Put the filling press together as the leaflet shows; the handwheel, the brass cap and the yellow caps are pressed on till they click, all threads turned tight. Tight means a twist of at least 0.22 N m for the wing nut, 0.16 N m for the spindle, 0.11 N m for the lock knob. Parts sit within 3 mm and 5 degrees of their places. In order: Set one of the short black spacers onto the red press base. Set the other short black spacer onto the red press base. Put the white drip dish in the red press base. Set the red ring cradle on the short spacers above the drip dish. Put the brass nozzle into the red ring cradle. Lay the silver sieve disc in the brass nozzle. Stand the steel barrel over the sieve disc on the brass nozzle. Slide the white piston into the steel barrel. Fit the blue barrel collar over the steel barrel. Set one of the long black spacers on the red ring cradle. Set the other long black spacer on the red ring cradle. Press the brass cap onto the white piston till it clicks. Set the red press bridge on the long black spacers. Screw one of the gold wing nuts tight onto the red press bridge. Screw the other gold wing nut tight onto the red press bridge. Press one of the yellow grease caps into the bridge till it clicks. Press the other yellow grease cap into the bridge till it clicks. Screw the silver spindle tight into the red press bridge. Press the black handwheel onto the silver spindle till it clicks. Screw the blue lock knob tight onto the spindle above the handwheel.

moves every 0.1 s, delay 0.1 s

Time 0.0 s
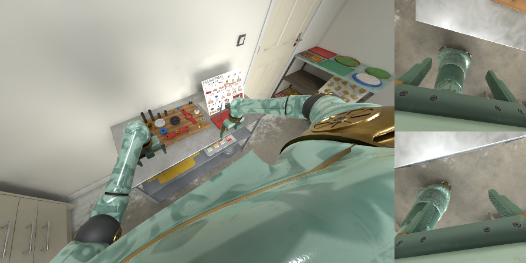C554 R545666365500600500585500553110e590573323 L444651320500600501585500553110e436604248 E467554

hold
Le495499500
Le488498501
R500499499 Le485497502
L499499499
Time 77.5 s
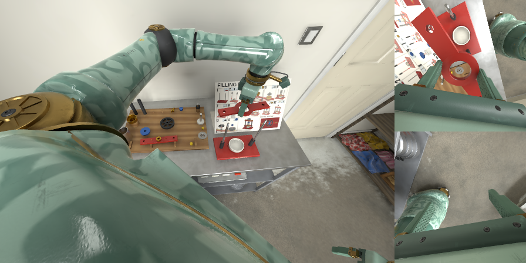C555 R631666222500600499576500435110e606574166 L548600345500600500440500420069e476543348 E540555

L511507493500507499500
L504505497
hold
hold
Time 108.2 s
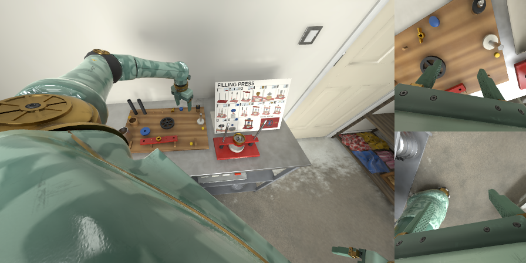C555 R631666222500600500576500435110e606574166 L469639389500600500582500443074e422554346 E540555

L450502484500498500500
L450503481500498500500
L451502481500497500500
L450502481
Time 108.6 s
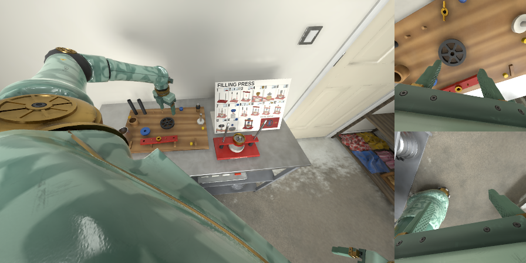C555 R631666222500600500576500435110e606574166 L449640383500600500584500445074e405549338 E540555

L451502481499498500500
L451503480499497500500
L451503480500497500500
L450502481500498500500
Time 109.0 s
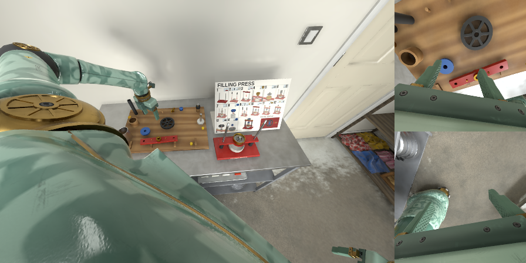C555 R631666222500600500576500435110e606574166 L425642373500600500586500449074e393543328 E540555

L451502481500498500500
L451503481500498500500e483487479
L451503481500498501500e485491480
L453504482500497500500
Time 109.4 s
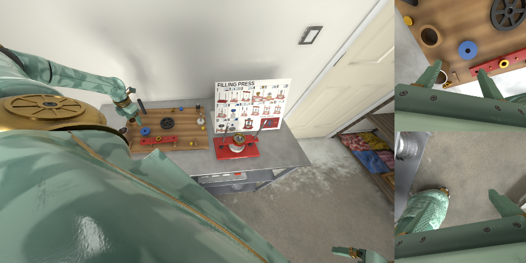C555 R631666222500600500576500435110e606574166 L406643366500600500587500451074e385537319 E540555

L457507484500497500500
L471512489
L486514495
L495509498
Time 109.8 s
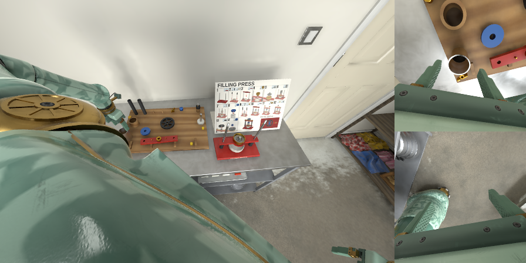C555 R632666222500600500576500435110e606574166 L393648361500600500588500453074e384536317 E540555

hold
hold
L501508499
L501517498
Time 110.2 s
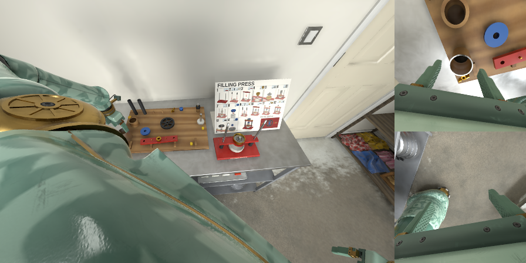C555 R632666222500600500576500435110e606574166 L393651361500600500589500453074e385537318 E540555

L500521498499500500500
L500520499
L500516499
L500511500
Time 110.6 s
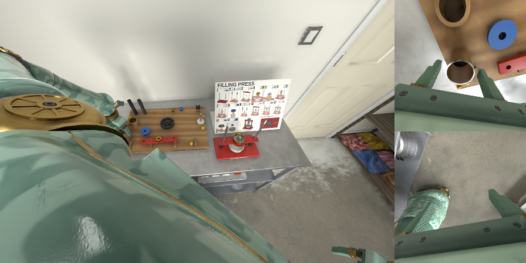C555 R632666222500600499576500435110e606574166 L393659360500600499589500453074e389542323 E540555

L500506500
hold
hold
L500499500500500499466
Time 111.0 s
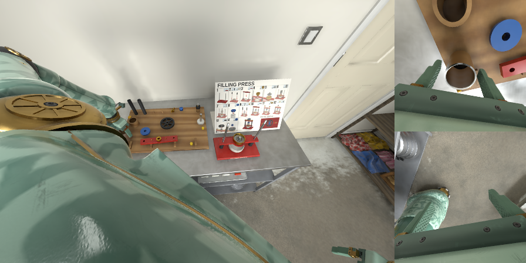C555 R632666222500600500576500435110e606574166 L393660360500600499588500453074e389543324 E540555

hold
L500500500500500500500
hold
hold
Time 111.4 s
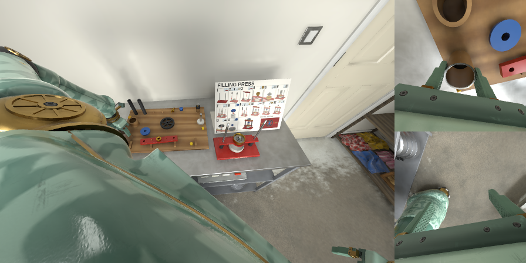C555 R632666222500600500576500435110e606574166 L393660360501600499589499454053e389543324 E540555

hold
L500489500
L503477500
L514468505
L526465510501500500500
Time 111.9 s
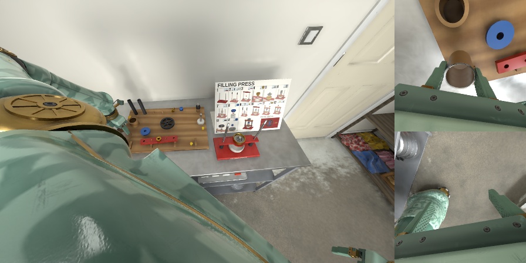C555 R632666222500600500576500435110e606574166 L396652361500600499588499453053e386538320 E540555

L539473515
L547484519
L551491520500501500500
L551493520
